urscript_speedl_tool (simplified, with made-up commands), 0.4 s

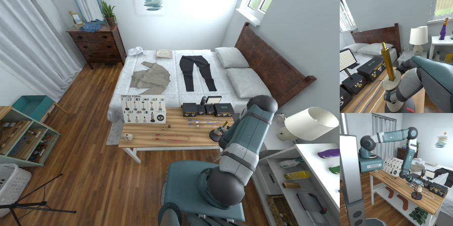R 445 848 449, -13 66 74, 99 1 16, 61, tips 15 8 124, 21 84 126, 4 85 125. Base. Head 7 55. Camera 1019, 0 81 58, 100 0 0

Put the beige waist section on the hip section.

speedl(in_tool([-0.008, 0.001, 0.006, 0.00, 0.00, 0.00]), a=5)
rq_move(131)
set_thumb([0.001, -0.009, 0.000])
set_index([0.001, 0.005, 0.001])
set_middle([-0.001, 0.003, 0.000])
set_base([0.000, 0.000, 0.000])
set_head([0.00, 0.00])
